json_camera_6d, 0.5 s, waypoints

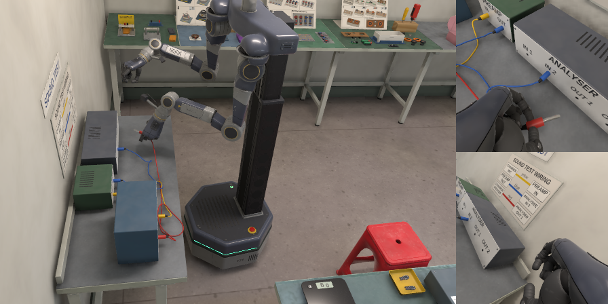R -499 -345 2011, -36 89 28, -54 5 -84, 13, tips 17 28 106, 17 67 108, 7 44 74, -10 40 66, -22 39 60. L -394 -81 1864, -47 25 85, 29 -86 41, 2, tips 18 -34 106, 20 -57 107, 6 -45 63, -10 -43 56, -22 -42 51. Base. Camera 1198, 9 -78 -62
{"right": {"position": [-0.499, -0.345, 2.011], "rotation": [0.758, 0.455, -0.467, -0.545, 0.048, -0.837], "gripper": 0.013, "thumb": [0.017, 0.028, 0.106], "index": [0.017, 0.067, 0.108], "middle": [0.007, 0.044, 0.074], "ring": [-0.010, 0.040, 0.066], "little": [-0.022, 0.039, 0.060]}, "left": {"position": [-0.394, -0.081, 1.864], "rotation": [-0.834, -0.439, -0.333, 0.289, -0.863, 0.414], "gripper": 0.002, "thumb": [0.018, -0.034, 0.106], "index": [0.020, -0.057, 0.107], "middle": [0.006, -0.045, 0.063], "ring": [-0.010, -0.043, 0.056], "little": [-0.022, -0.042, 0.051]}, "base": [0.000, 0.000, 0.000]}

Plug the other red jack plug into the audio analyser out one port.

{"right": {"position": [-0.499, -0.345, 2.011], "rotation": [0.758, 0.455, -0.467, -0.544, 0.049, -0.837], "gripper": 0.013, "thumb": [0.017, 0.027, 0.107], "index": [0.018, 0.067, 0.108], "middle": [0.007, 0.044, 0.074], "ring": [-0.010, 0.040, 0.065], "little": [-0.022, 0.039, 0.060]}, "left": {"position": [-0.427, -0.085, 1.891], "rotation": [-0.827, -0.167, -0.536, -0.005, -0.953, 0.303], "gripper": 0.000, "thumb": [0.019, -0.043, 0.102], "index": [0.021, -0.049, 0.103], "middle": [0.006, -0.045, 0.063], "ring": [-0.010, -0.043, 0.056], "little": [-0.022, -0.042, 0.051]}, "base": [0.000, 0.000, 0.000]}
